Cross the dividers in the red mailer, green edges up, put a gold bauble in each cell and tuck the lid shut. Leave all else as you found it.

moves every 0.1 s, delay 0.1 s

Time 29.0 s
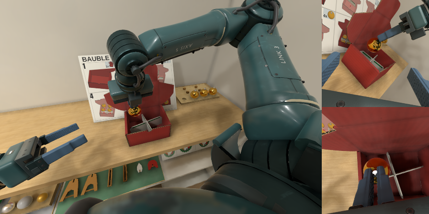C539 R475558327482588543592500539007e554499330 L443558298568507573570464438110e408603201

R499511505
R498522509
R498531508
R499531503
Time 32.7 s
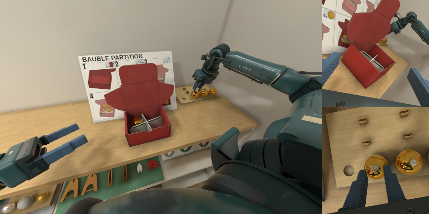C539 R551575386488592536595500533026e606536310 L443558298568507573570464438110e408604201

hold
hold
R500500500500500500474
hold
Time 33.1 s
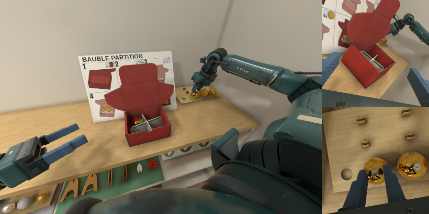C539 R551578387488592537594500533026e606536310 L443558298568507573570464438110e408604201

hold
hold
hold
hold
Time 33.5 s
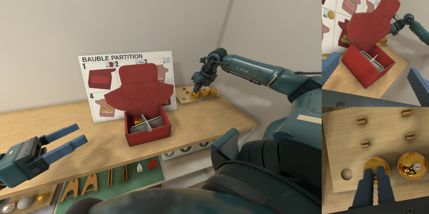C539 R551578387488592537595500533008e606536310 L443558298568507573570464438110e408604201

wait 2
R499488496
R498476491
R496469478499500500500
R494470466498499500500
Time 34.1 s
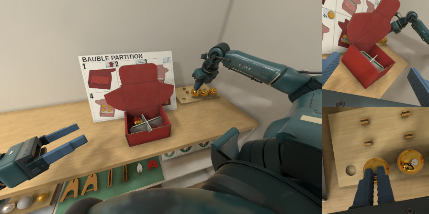C539 R551571384488592537594500533008e606536310 L443558298568507573570464438110e408604201

R489475458498499499500
R483480455498499499500
R478488455498499499500
R474493454497499500500
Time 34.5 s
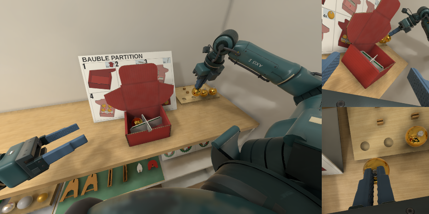C539 R545561367488593535594499534008e608537307 L443558298568507573570464438110e408604201

R473496454
R471496455498499500500
R469496457
R464497460499499500500
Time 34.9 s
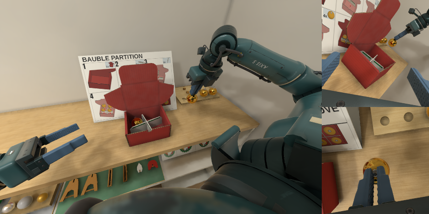C539 R534559348488594533594500535008e607536309 L443558298568507573570465438110e408604201

R459498467501498500500e478474523
R454499475502498501500e471466525
R450498483504499502500e463466528
R449500490504499503500e457468526
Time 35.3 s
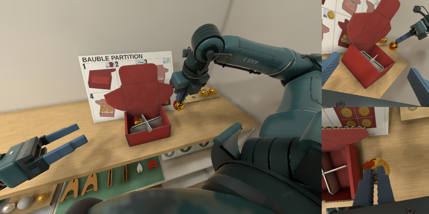C539 R516558336487593535593499537008e598525318 L443558298568507573570464438110e408603201

R447501494505498503500e452471525
R448500496506498503500e451474521
R456500496505499503500e457481516
R468500497503499502500e468487510
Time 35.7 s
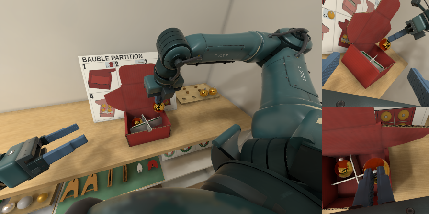C539 R495558333484589542592499538008e579513328 L443558298568507573570464438110e408603201

R482500499e483492504
R493500500501500501500e494497501
hold
hold
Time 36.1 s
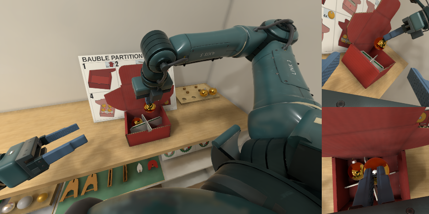C539 R489558333482588543592500539008e570509331 L443558298568507573570464438110e408604201

R499511505
R497522510
R497531509
R499532504
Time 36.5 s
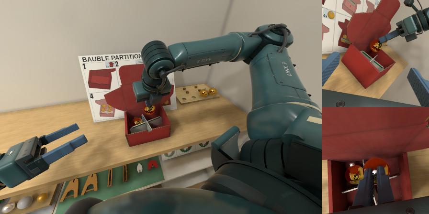C539 R488564336482588543592500538008e570511332 L443558298568507573570464438110e408603201

R500531500
R500527500
R500521499
R500515500500500500513
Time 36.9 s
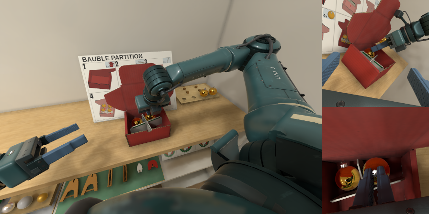C539 R488576336482588544592500538008e569517334 L443558298568507573570464438110e408603201

R500508500
hold
hold
hold
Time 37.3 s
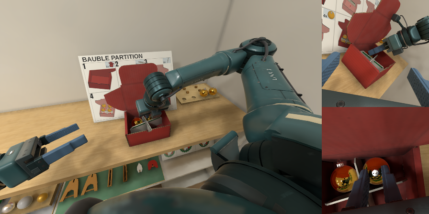C539 R488579336482588543592500538021e568519335 L443558298568507573570465438110e408603201

hold
R501485498e503491497
R503472497e507485494
R515469496498500499500
R529476497496501498500
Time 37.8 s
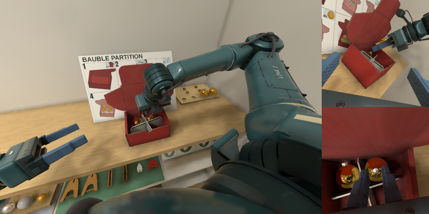C539 R489572335482588543592500539021e569516334 L443558298568507573570465438110e408604201

R542487500495501498500
R550495503495502498500
R553500506494502498500
R552500508494502498500
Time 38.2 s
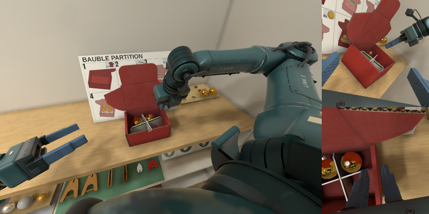C539 R507567335485591537593500537021e586520326 L443558298568507573570464438110e408604201

R551501514495502498500
R548501520497502498505
R544501528499502498500
R541500534500502499500
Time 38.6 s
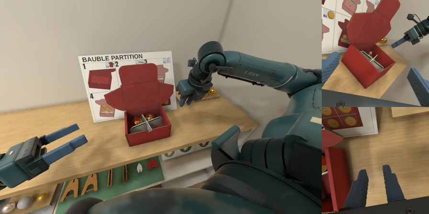C539 R527567342487594532594501534026e604533312 L443558298568507573570464438110e408604201

R537501538501502499500
R535501541502502500500
R534501541502502500500e505509490
R534501542502502500500e502508495
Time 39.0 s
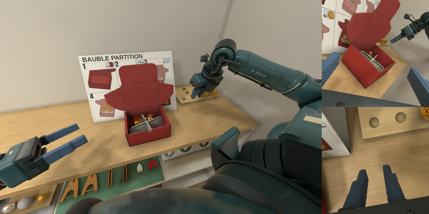C539 R543567358488593534595500532026e610540304 L443558298568507573570464438110e408604201

R533501542502502500500
R533501542502502500500
R533501541502502500500
R532500540
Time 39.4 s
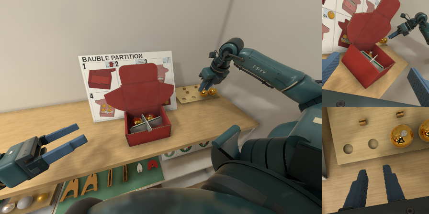C539 R557568375489593535596500530026e611541303 L443558298568507573570465438110e408603201

R526500533502501500500
R519500525502501500500
R510499514
R503499506
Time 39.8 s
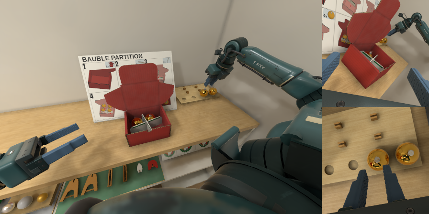C539 R567568387489592537596500528026e610540305 L443558298568507573570465438110e408603201

hold
hold
R498512504
R498522508
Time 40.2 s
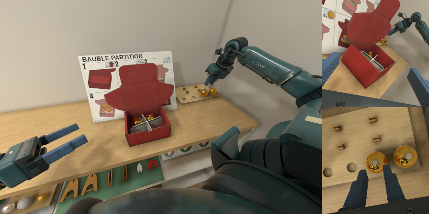C539 R568568388489592538596500528026e610539305 L443558298568507573570464438110e408603201

R498524509
R498518507
R498510504
hold
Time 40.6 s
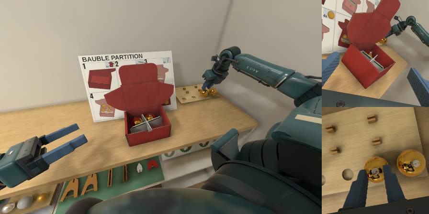C539 R567577391489592537596500528026e609539306 L443558298568507573570464438110e408603201

R500500500
R500500500500500500474
hold
R500500500
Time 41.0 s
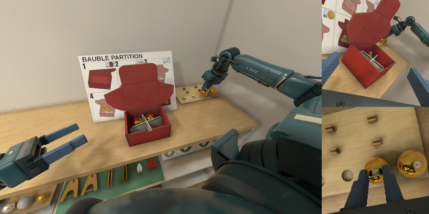C539 R567577391489592538596500528018e609539306 L443558298568507573570464438110e408603201

hold
hold
hold
hold
